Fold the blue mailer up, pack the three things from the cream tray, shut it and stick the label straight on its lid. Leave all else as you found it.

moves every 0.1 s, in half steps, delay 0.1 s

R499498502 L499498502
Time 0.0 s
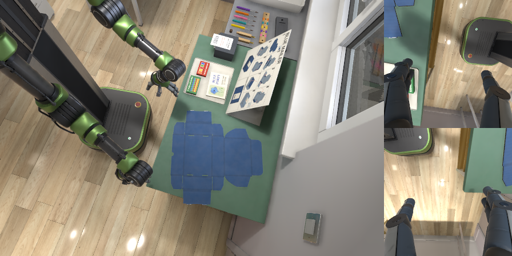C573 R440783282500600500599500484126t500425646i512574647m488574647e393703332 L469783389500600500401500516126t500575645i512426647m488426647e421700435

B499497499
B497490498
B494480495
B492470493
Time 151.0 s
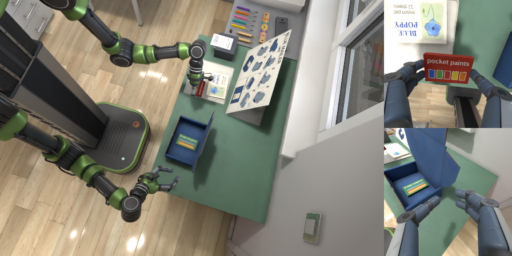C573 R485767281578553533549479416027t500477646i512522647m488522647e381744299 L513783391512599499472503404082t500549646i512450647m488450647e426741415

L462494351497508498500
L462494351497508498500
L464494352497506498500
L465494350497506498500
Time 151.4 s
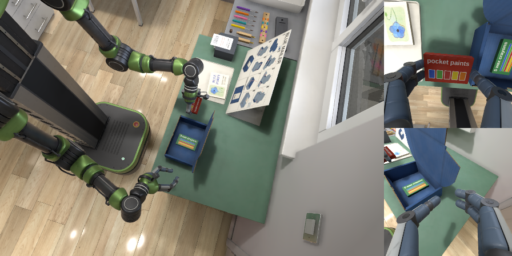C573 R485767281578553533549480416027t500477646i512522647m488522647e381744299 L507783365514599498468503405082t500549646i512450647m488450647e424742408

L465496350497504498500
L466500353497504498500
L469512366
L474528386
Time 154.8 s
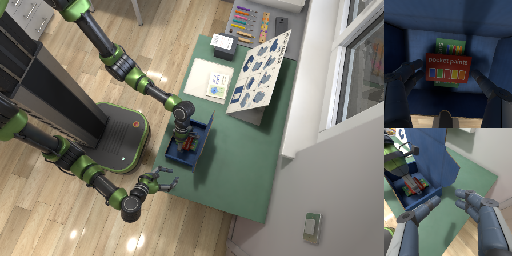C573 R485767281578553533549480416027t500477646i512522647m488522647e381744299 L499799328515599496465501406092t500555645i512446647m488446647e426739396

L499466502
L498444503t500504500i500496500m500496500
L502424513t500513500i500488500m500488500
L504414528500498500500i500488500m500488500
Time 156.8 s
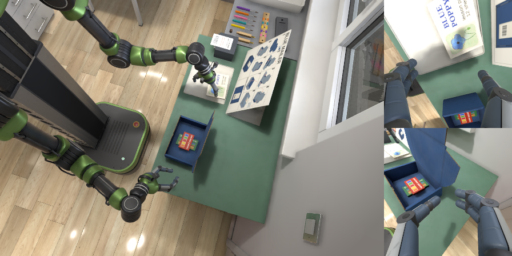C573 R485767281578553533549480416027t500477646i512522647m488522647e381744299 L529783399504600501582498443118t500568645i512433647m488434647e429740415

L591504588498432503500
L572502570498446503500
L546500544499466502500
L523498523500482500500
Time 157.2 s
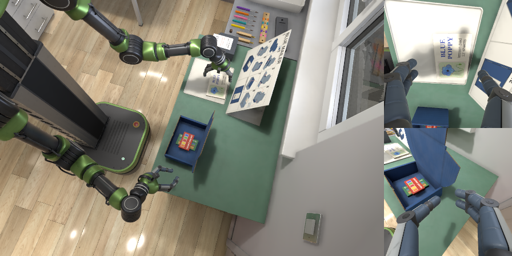C573 R485767281578553533549479416027t500477646i512522647m488522647e381744299 L543784413500600500597500475118t500568645i512433647m488434647e440736417

hold
hold
hold
hold
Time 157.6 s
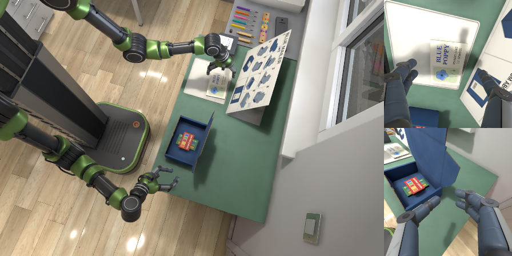C573 R485767281578553533549480416027t500477646i512522647m488522647e381744299 L545784415501600500598499480118t500568645i512433647m488434647e441735417

hold
L498500499
L497500498
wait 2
L498498499
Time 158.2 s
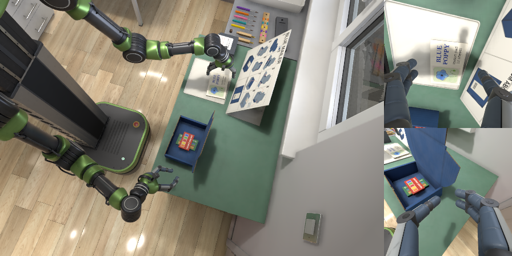C573 R485767281578553533549479416027t500477646i512522647m488522647e381744299 L545784415501600500598499480118t500568645i512433647m488434647e441735417

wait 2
L497510493m500499500
L496526488
L492552479
L490572470500502500500t500496500i500504500m500504500
L490580470t500495500i500505500m500505500
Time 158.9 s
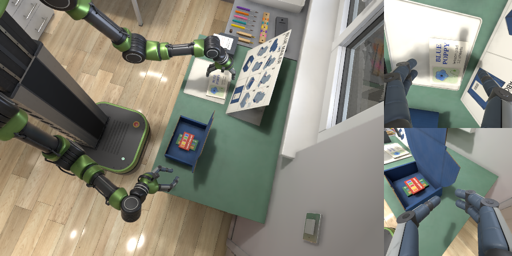C573 R485767281578553533549479416027t500477646i512522647m488522647e381744299 L544789413500600500598500480118t500568645i512433647m488433647e440736416

L490574475m500505500
L492558486t500497500
L492540493t500499500i500499500m500499500
L492522498i500500499m500501500
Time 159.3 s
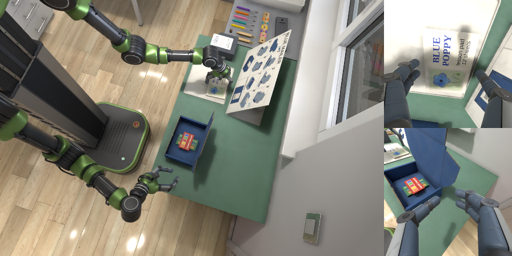C573 R485767281578553533549480416027t500477646i512522647m488522647e381744299 L543800409500600500598500479107t500563646i512438647m488438647e440736415

L487510502i500500499m500501500
L485504502i500501500m500501500
L482504503
L485506502
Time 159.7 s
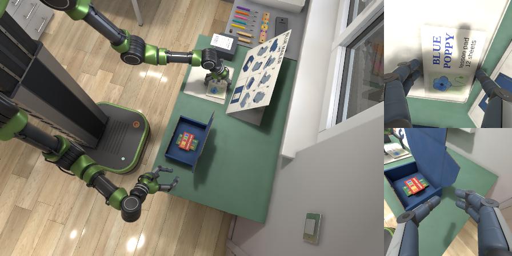C573 R485767281578553533549479416027t500477646i512522647m488522647e381744299 L542802409500600500598500479107t500563645i512439646m488439647e438736415

L489506503
L495506501
Li500499500
hold
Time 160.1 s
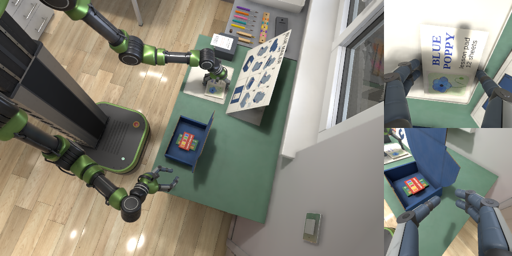C573 R485767281578553533549480416027t500477646i512522647m488522647e381744299 L540803409501600500598499479108t500564645i512439647m488439647e437737415

L497502501
Lt500495500i500504500m500504500
Lt500494501i500501500m500501500
Li500503501m500503501
Lt500494501i500505501m500505501
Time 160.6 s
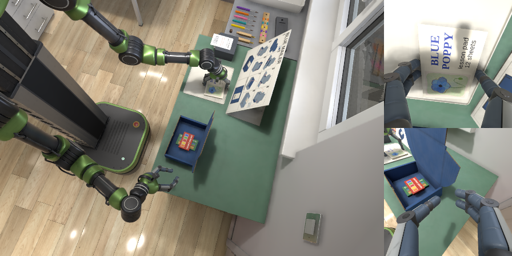C573 R485767281578553533549480416027t500477646i512522647m488522647e381744299 L540803409500600500598500479104t500560645i512439647m488439647e437737415

Lt500492501i500507501m500507501
hold
Lt500491501i500508501m500508501
Lm500509501
Li500508501
hold
L500498500
L500488500
L500474500
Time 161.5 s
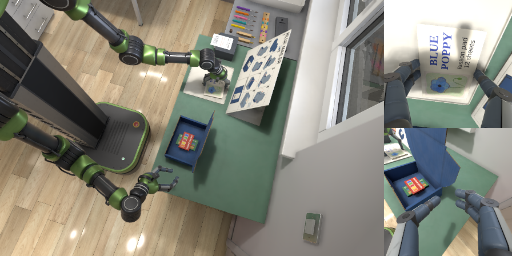C573 R485767281578553533549480416027t500477646i512522647m488522647e381744299 L540803409500600500598500479101t500558646i512441647m488441647e437737415

L500448500
L497426501
L497410501
L497410501
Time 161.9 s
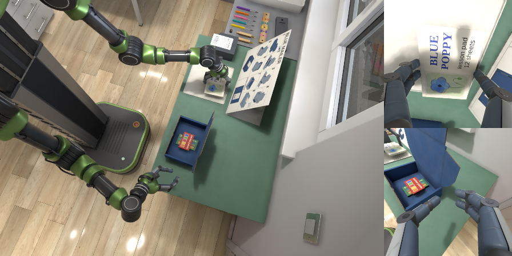C573 R485767281578553533549479416027t500477646i512522647m488522647e381744299 L540794409501600500598499479101t500558646i512441647m488441647e436738415

L497430501
L499454502
L500476500
L500488500
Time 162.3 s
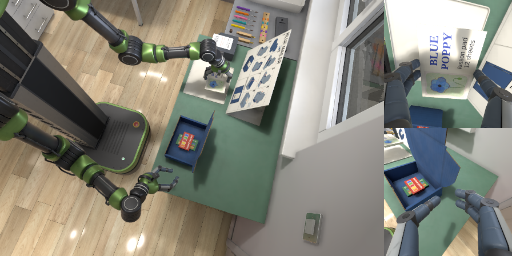C573 R485767281578553533549480416027t500477646i512522647m488522647e381744299 L540785409501600500598499479101t500559646i512441647m488441647e436737415

hold
hold
hold
L489496491508512502500
L477496479516526505500
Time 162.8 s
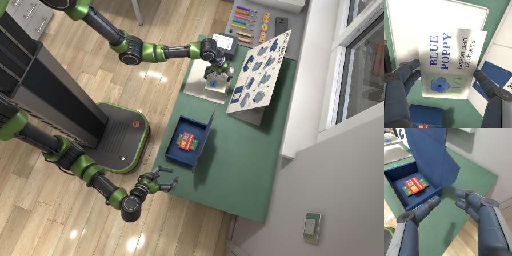C573 R485767281578553533549479416027t500477646i512522647m488522647e381744299 L540785409500600500598500479101t500559646i512441647m488441647e437737415

L458494461530552509500
L441492443539574512500
L426490429547596515500
L419488422551608517500
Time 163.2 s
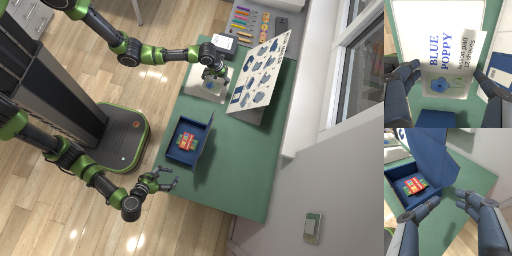C573 R485767281578553533549479416027t500477646i512522647m488522647e381744299 L534784403498599516588509454101t500559646i512441647m488441647e434738412

L415488420549614516500
L413490419547618515500
L413490419543620514500
L414490417538622514500
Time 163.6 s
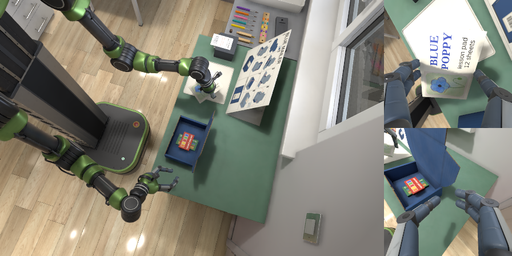C573 R485767281578553533549480416027t500477646i512522647m488522647e381744299 L521782391508591541546533417101t500559646i512441647m488441647e426741407

L422488413536622515500
L430486408531624514500
L438484406527624514500
L444484403524626515500
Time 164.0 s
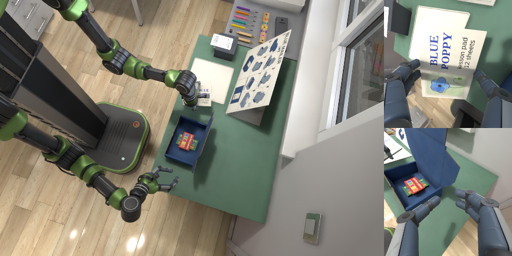C573 R485767281578553533549480416027t500477646i512522647m488522647e381744299 L511781380528584546492550414101t500559646i512441647m488441647e420742406

L448484401520626517500
L453486401517626515500
L458488400509624508500
L464492398500624500500
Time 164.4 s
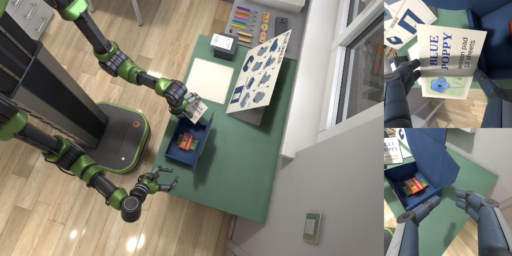C573 R485767281578553533549480416027t500477646i512522647m488522647e381744299 L503778362550583526433556451101t500559646i512441647m488441647e417743403

L466496398496620495500
L472498396494616494500
L476502397496598495500
L482508398498576499500
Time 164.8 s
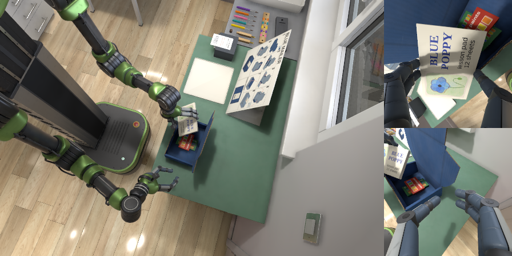C573 R485767281578553533549480416027t500477646i512522647m488522647e381744299 L498778345557582490418557500101t500559646i512441647m488441647e415743402

L492518409503548507500
L501530426507526511500
L511540448512512514500
L517548468514506516500
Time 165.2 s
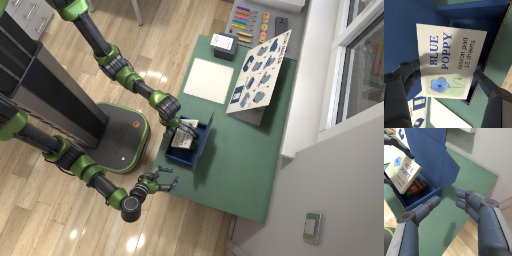C573 R485767281578553533549480415027t500477646i512522647m488522647e381744299 L497781331550584477420554524101t500559646i512441647m488441647e421740395

L519546484514504516500
L519542493512502514500
L515534495512502512500
L511528497510502511500
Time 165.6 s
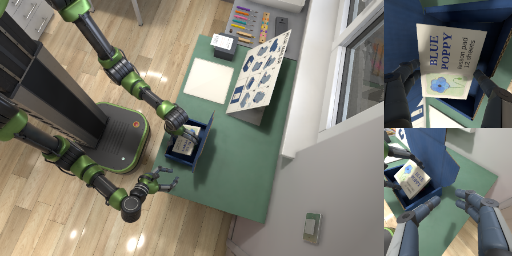C573 R485767281578553533549480416027t500477646i512522647m488522647e381744299 L500789327542589482416546529101t500559646i512441647m488441647e428737389

L508520498508502507500
L504514500
hold
hold
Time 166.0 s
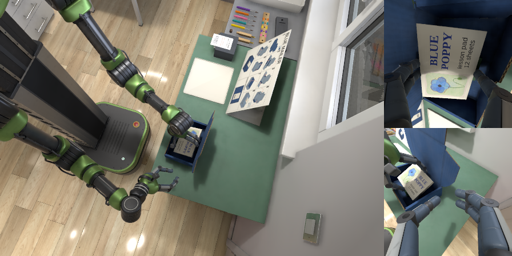C573 R485767281578553533549480416027t500477646i512522647m488522647e381744299 L501792327539591485415541532101t500559646i512441647m488441647e430735387

hold
L499498502
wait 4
L500496504
hold
hold
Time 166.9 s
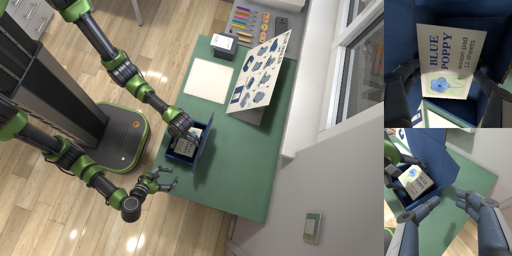C573 R485767281578553533549480416027t500477646i512522647m488522647e381744299 L501792327538591485415541532101t500559646i512441647m488441647e430735387

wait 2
Lt500495501i500504501m500504501
Lt500501500i500500501m500500501
Lt500502500i500498500m500498500
Lt500502500i500498500m500498500
hold
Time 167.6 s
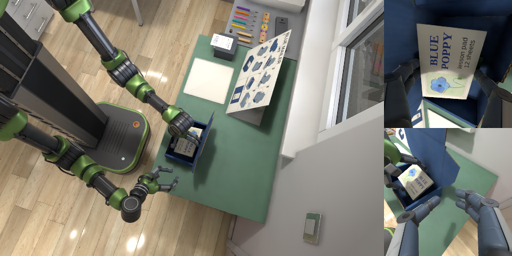C573 R485767281578553533549480416027t500477646i512522647m488522647e381744299 L502792327538591485415541532103t500560646i512440647m488440647e430735387

L499500502t500502500
L499498502
L496496502
L492484505495500497500
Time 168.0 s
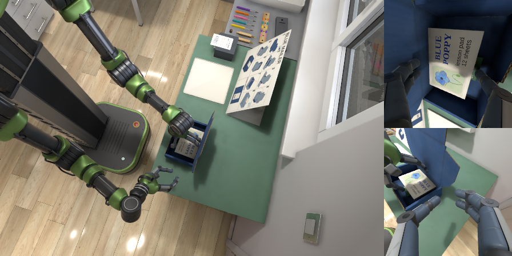C573 R485767281578553533549480416027t500477646i512522647m488522647e381744299 L502792327538591485415541532107t500562646i512439647m488439647e430735387

L484470507492498490500
L478452517482496487500t500492500i500507500m500507500
R498498503 L474438531474494484500t500488500i500511500m500511500
L478434555464490490500t500489500m500511500
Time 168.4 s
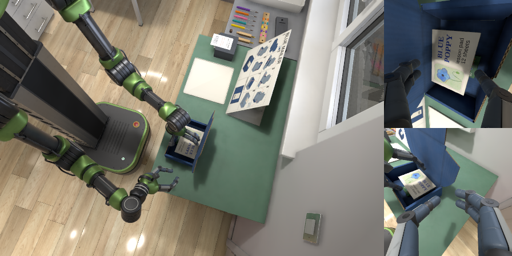C573 R485767281578553533549480416027t500477646i512522647m488522647e381744299 L499786329544588480417548527096t500557646i512444647m488444647e425738392

L486436581454486498500t500489500i500510500m500511500
L497444606446482507500t500489500i500511500m500511500
L505450622441480513500t500488500i500511500m500511500
L518454628437480515500t500489500i500511500m500511500
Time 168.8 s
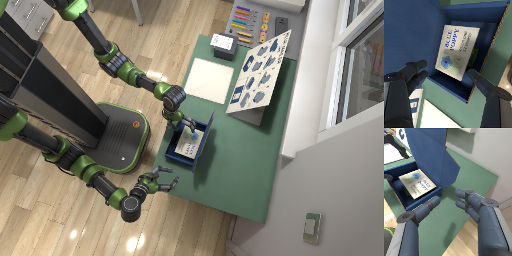C573 R485767281578553533549480416027t500477646i512522647m488522647e381744299 L498778340545582464415552510073t500545646i512455647m488455647e418742402

L535458624434478516500t500488500i500511500m500512500
L556462616435478519500t500488500i500512500m500512500
L576468605435480519500t500488500i500512500m500512500
L585472594437482518500t500494500i500512500m500511500
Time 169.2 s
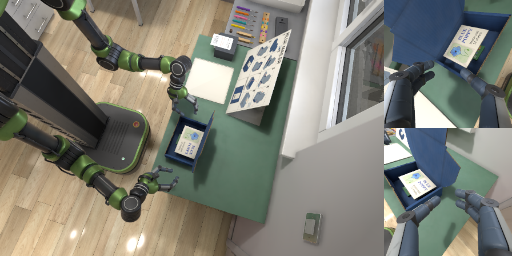C573 R485767281578553533549480416027t500477646i512522647m488522647e381744299 L505771360543567440410540480043t500529646i512469647m488470647e414744413

L585476584444484515500t500494500i500506500m500506500
L569480568455486512500t500498499i500502499m500501499
L545484546470490507500t500494499i500503499m500503499
L525490525484494504500t500499500i500501500m500501500
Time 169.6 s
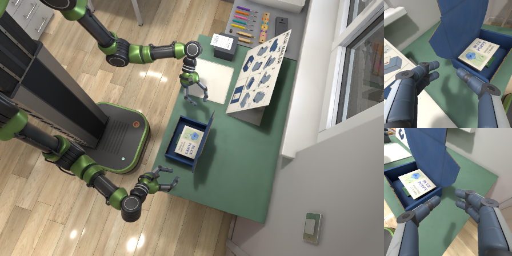C573 R485767281578553533549479416027t500477646i512522647m488522647e381744299 L517767371544553427410526465031t500524645i512476647m488476646e422742417

Lt500497499i500504499m500504499
L502498504497498501500t500495499i500506499m500506499
Lt500501500i500501500m500501500
Lt500502501
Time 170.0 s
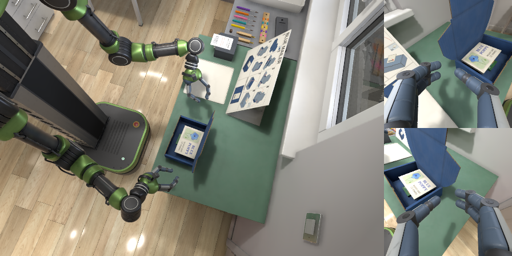C573 R485767281578553533549480416027t500477646i512522647m488522647e381744299 L518767372544551426410524463022t500520644i512480646m488480646e423742417

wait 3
L498498499
hold
hold
R508498498502500501500 L509498494502502501500
R524498496502498501500 L520498486501504503500
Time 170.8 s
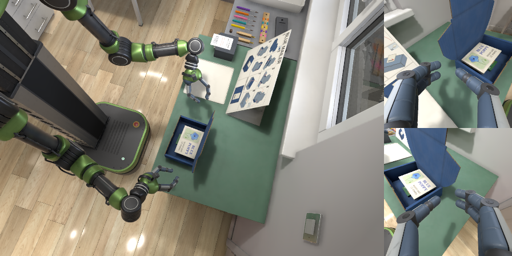C573 R485767281578553533549480415027t500477646i512522647m488522647e381744299 L519767372544551426410523463027t500523646i512478646m488479646e424742417

R548498490502496501500 L543498475501508505500
R570500484501494503500 L561500465501510505500
R584500485501494503500 L572498455502512508500
R584500493501494503500 L566498449502514508500
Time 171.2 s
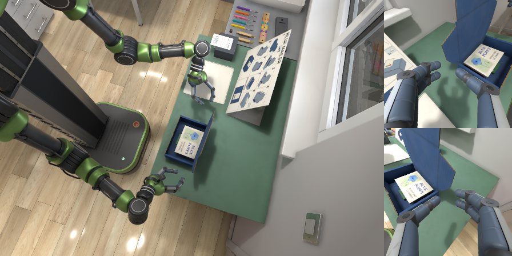C573 R495767279576554535552481417027t500477646i512522647m488522647e390741294 L527767367539553424408521467027t500523646i512478646m488479646e435738416

R570498512501496503500 L543496444503512507500
R552496529t500505500i500496500m500496500 L518496443t500496500i500504500m500504500
R533496546i500495500m500495500 L496496441t500495500i500505500
R522496553t500506500i500495500m500495500 L483496443t500495500m500505500
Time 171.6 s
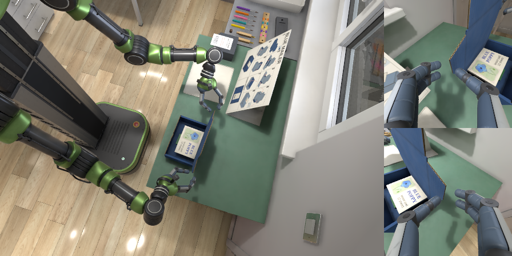C573 R504767281575555537554482418024t500479646i512520647m488520647e397738291 L532767360533555423406518472024t500521646i512480647m488480646e443734414

R515496549t500506500i500495500m500495500 L481498454t500495500i500505500m500505500
R510498537t500506500i500495500m500495500 L485498467t500495500i500505500m500505500
R505498522t500506500i500495500m500495500 L493498481t500495500i500505500m500505500
Rt500506500i500495500m500501500 Lt500495500i500505500m500505500
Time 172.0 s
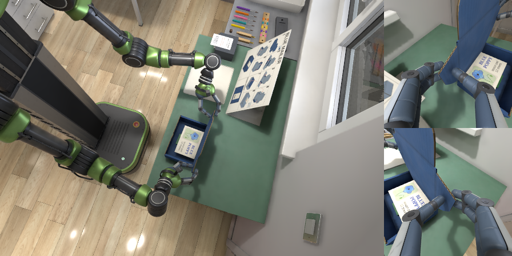C573 R507767288575555537553482417011t500486646i512514647m488515647e398739294 L530767352533555423406519472013t500515646i512486647m488485647e442734411

Rt500501500i500495500m500502500 L495498497t500495500i500505500m500505500
R498498503i500495500 Lt500495500i500505500m500502500
R496498502i500495500 L495498501t500500499i500505500m500500499
R495498504t500504499i500498499m500497499 L495498501t500501500i500505500
